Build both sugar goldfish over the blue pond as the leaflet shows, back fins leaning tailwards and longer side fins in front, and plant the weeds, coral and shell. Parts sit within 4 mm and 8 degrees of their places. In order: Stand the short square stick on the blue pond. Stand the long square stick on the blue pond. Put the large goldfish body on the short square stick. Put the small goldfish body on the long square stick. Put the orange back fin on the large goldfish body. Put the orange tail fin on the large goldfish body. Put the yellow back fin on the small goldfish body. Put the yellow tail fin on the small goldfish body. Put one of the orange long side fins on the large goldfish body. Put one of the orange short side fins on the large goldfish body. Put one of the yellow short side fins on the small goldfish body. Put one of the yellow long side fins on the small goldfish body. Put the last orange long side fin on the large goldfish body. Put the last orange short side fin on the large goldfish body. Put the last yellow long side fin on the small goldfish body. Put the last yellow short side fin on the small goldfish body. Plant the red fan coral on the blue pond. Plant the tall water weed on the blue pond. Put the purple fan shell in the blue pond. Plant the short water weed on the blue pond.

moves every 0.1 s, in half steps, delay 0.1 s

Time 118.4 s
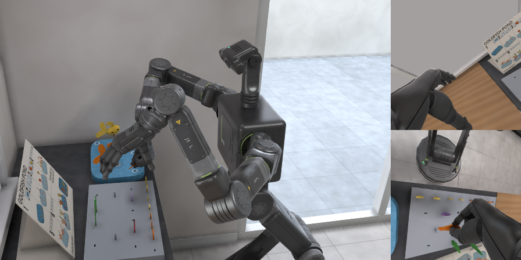C526 R449723623436577507568560457000t515540624i516553626m507545563r490542556l478542551e469655700 L463646492500600500598500520096t515512623i521394624m504394625r487393622l472396602e527661478

R465510619516528527500e544502562
R466520615516528527500
R466528611516526527500
R468540599516524522500
R471546583511518517500
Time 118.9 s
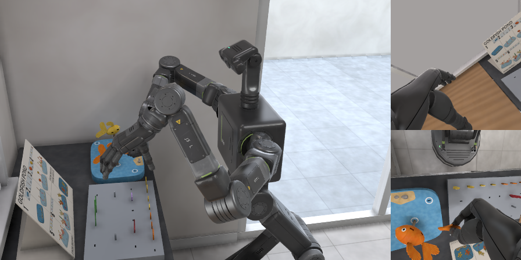C526 R439728653425557534540579454000t515540624i516553626m507545563r490542556l478542551e481659717 L463646492500600500598500520096t515512623i521394624m504394625r487393622l472396602e527662478

R476538562505510510500
R483526543502504505500
R490512522e509502510
R497504509
hold
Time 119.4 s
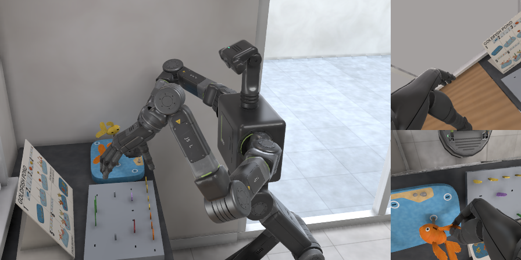C526 R435734663424553539534582454000t515540624i516553626m507545563r490542556l478542551e485662721 L463646492500600500598500520096t515512623i521394624m504394625r487393622l472396602e527661478

Rt503512496r499501500
hold
hold
hold
R501498498
hold
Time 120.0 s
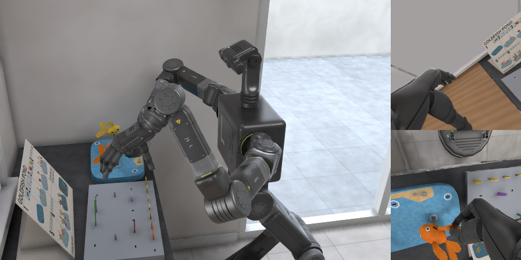C526 R435734663424553539534582454000t515540624i516553626m507545563r490543556l478542551e485662721 L463646492500600500598500520096t515512623i521394624m504394625r487393622l472396602e527661478

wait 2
R501500503
R501502504496500501500
R499504508493502502500
R499502508
R499502508
